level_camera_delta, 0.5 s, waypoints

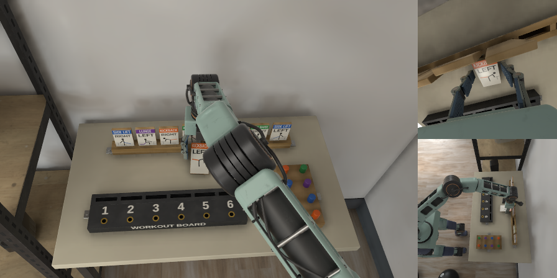R 2 900 620, -3 100 -2, 100 3 -1, 74. Base. Camera 1757, 3 80 60, 100 -3 0

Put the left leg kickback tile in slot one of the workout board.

R500499500500499500460 B500500500
